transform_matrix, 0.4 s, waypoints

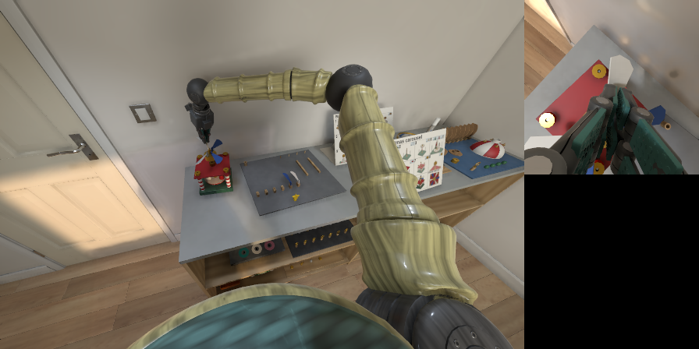R 893 -29 1068, 31 11 -94, 34 -94 0, 2. Base. Head -21 42. Camera 129 -31 1488, 69 -26 -68, -35 -94 0
matrix: 0.888 0.338 0.311 0.893 0.321 -0.941 0.107 -0.029 0.329 0.005 -0.944 1.068; gripper: 0.002
base: 0.000 0.000 0.000
head: -0.359 0.741

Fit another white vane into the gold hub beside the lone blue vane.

matrix: 0.888 0.338 0.311 0.892 0.321 -0.941 0.106 -0.028 0.328 0.006 -0.944 1.065; gripper: 0.001
